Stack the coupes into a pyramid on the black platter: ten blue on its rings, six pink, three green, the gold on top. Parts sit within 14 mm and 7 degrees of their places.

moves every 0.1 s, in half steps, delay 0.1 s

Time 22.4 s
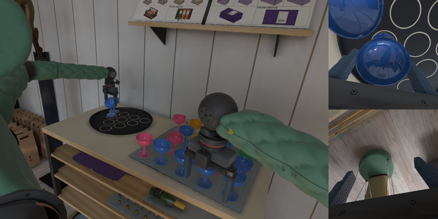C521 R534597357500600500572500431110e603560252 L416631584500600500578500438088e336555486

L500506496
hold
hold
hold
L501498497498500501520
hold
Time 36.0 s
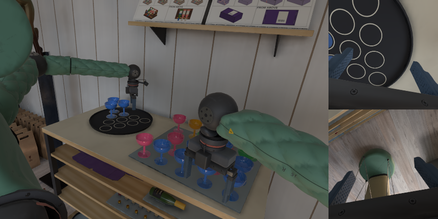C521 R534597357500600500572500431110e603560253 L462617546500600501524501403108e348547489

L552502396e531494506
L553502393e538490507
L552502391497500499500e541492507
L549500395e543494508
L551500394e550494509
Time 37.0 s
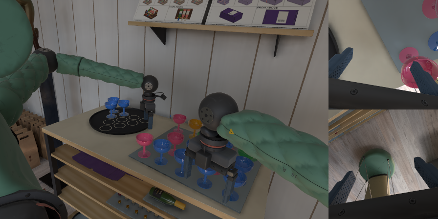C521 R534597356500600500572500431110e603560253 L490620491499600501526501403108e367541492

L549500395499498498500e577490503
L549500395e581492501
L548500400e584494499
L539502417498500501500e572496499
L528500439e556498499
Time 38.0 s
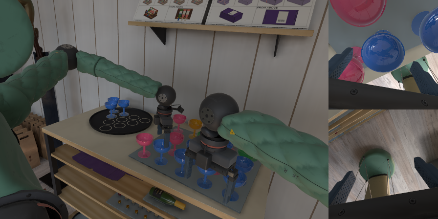C521 R535597356500600500572500431110e603560253 L507621458499600500526500404108e388537492

hold
hold
L495498503
L495500503
hold
L497498499
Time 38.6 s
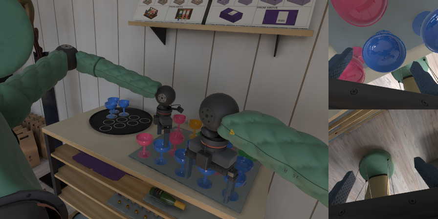C521 R535597356500600500572500431110e603560253 L506622458499600500526500404108e388537492

hold
L497498499500500500496
L497508499
L499522498
L499534498
L497536499501500497496
L497532499
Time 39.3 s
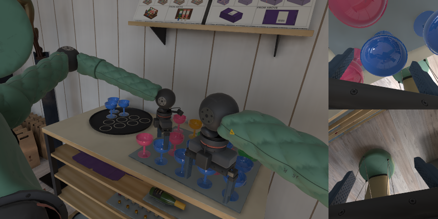C521 R535597356500600500572500431110e603560253 L507627458499600500526500404100e389541492

L497518499500500500496e514510501
L497506499
L497500499500500500496
hold
L497496499500500500496
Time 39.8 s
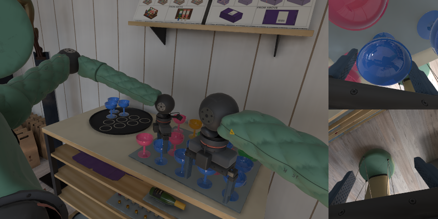C521 R535597356500600500572500431110e603560253 L506631458500600500526500404092e389542493

hold
L499496498500500500496
L499494498
L497490499502500499496
L497476499
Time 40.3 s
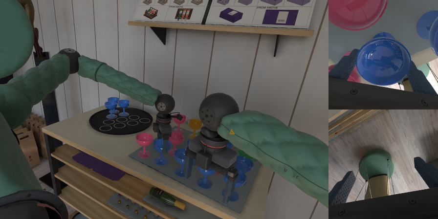C521 R535597356500600500572500431110e603560253 L507631458500600500526500404086e389541492

L497462499
L497442499
L497422499e496468493
L496402502e494460489
L494394506498498501500e490460490
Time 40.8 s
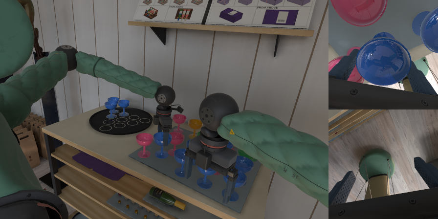C521 R535597356500600500572500431110e603560253 L506617458500600501526500404086e386534491

L485396522498494501500
L473412542500488500500
L457444567500480500500
L446478585500472500500e444508501
L441504592500468500500e444516501
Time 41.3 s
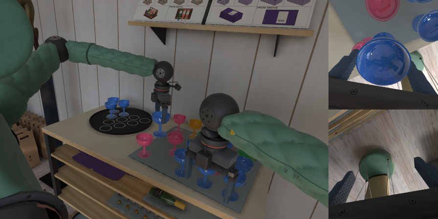C521 R535597356500600500572500431110e603560253 L500596469500600500537500407086e373530489

L443518591502466499500e448522501
L446524589502464499500e454528503
L446524585500462500500e460526502
L449520578501464502500
L450522580501462502500
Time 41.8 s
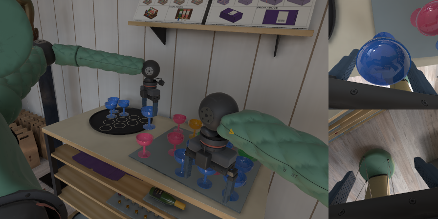C521 R534597356500600500572500430110e603560253 L486602492500600500565500424086e358535489

L453520576500464500500
L453520576502462499500e475520500
L454518573502462499500e481512499
L455518571500464500500e486510499
L456518570500464500500
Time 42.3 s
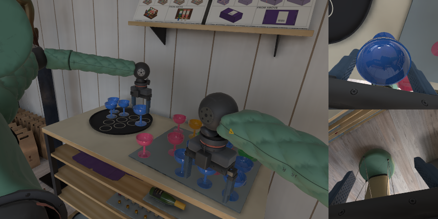C521 R534597357500600500572500431110e603560253 L472608515500600499588499453086e348540488

L455518573501464502500
L455518573503464501500
L453520576503462501500e496514502
L453520576500464500500e499514503
L453518576500464500500e502514504
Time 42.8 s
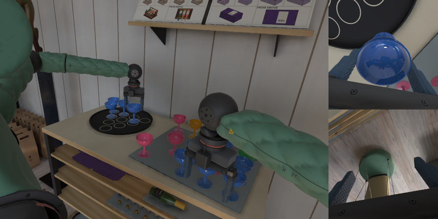C521 R534597357500600500572500431110e603560253 L461614533500600500598500482086e343545487

L451520577502464499500e505514504
L448522584503462501500e509510504
L447524586501464502500e515512506
L446522589500466500500e518516508
L447522586502470499500e521514509
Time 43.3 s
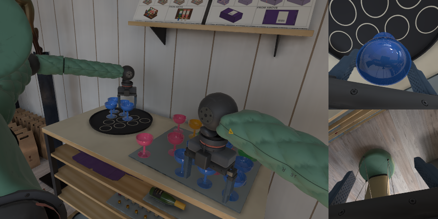C521 R534597357500600500572500431110e603560253 L447621555500600499599500515086e341548487

L449520578503474501500
L462514560503480501500
L474508540500486500500
L487500518
hold
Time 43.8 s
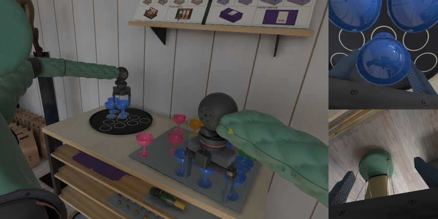C521 R534597357500600500572500431110e603560252 L437626572500600499594500533086e343551488

L501494497503500501500
hold
hold
hold
hold
hold
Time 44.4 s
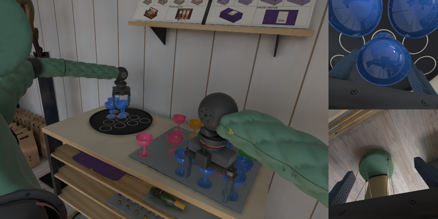C521 R534597357500600500572500431110e603560253 L437626573500600500594500533086e343551488

L502494495
hold
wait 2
L501506497
L499518498
L499522498
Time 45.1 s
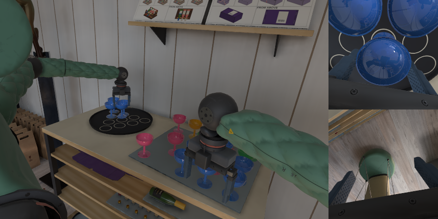C521 R534597357500600500572500431110e603560252 L437627572500600500594500533086e343551488

L499518498
L498512496e522500506
L498506496e522500506
hold
hold
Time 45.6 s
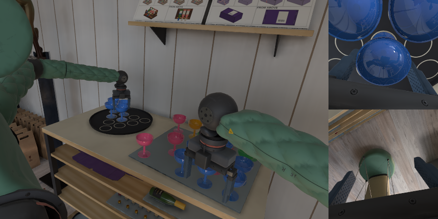C521 R534597356500600500572500431110e603560252 L437631573500600500594500533086e344552489

hold
L501500497500500500522
hold
hold
hold
hold
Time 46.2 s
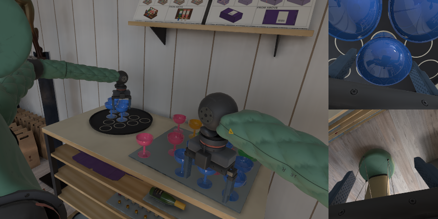C521 R534597357500600500572500431110e603560253 L437632573500600500594500533108e344552489

hold
L498488496
L498470496
L502448495
L514428483500502500500
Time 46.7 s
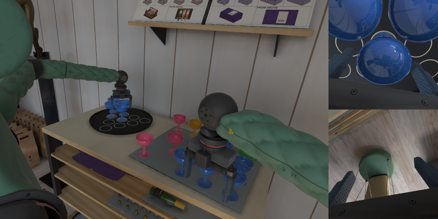C521 R534597357500600500572500431110e603560252 L437629573500600500594500533108e343551488

L527422467e520476503
L551444444500504500500e527474503
L570472425500504500500e533484507
L578496418498506501500e542490509
L579500415498506501500e547490511
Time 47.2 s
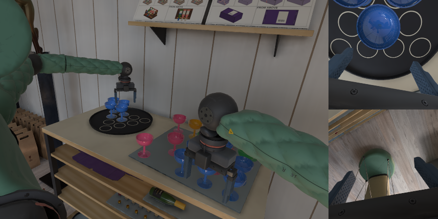C521 R534597356500600500572500430110e603560252 L451616558500600500595500530108e346545488

L582500413500508500500e549490510
L580500413499508498500e551492510
L581500412499508498500e559490511
L581500414500508500500e563490511
L582502413500508500500e568492511
